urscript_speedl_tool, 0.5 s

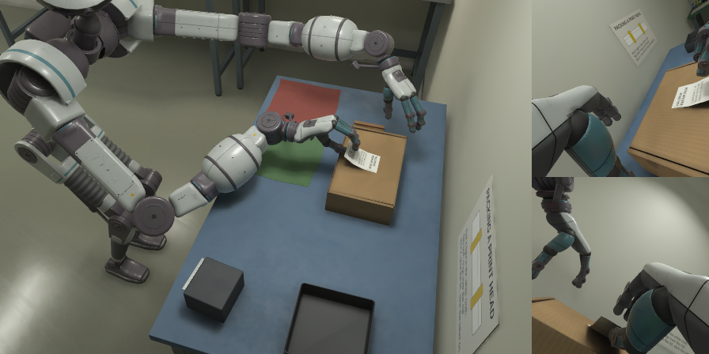R 255 955 1008, 80 54 -26, 51 -84 -17, 22, tips 21 34 153, 30 77 155, 6 77 154. L 433 948 1122, 20 95 -24, -43 30 85, 105, tips 21 5 154, 29 -120 155, 6 -121 154. Base. Camera 1939, 0 74 68, 100 0 0

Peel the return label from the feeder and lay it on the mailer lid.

speedl(in_tool([-0.002, -0.011, -0.027, 0.12, 0.00, -0.01]), a=5) # right
rq_move(216) # right
set_thumb([0.000, 0.007, 0.001]) # right
set_index([0.000, 0.000, 0.000]) # right
set_middle([0.000, 0.000, 0.000]) # right
speedl(in_tool([0.000, 0.000, 0.000, 0.00, 0.00, 0.00]), a=5) # left
rq_move(30) # left
set_thumb([0.000, 0.000, 0.000]) # left
set_index([0.000, 0.000, 0.000]) # left
set_middle([0.000, 0.000, 0.000]) # left
set_base([0.000, 0.000, 0.000])
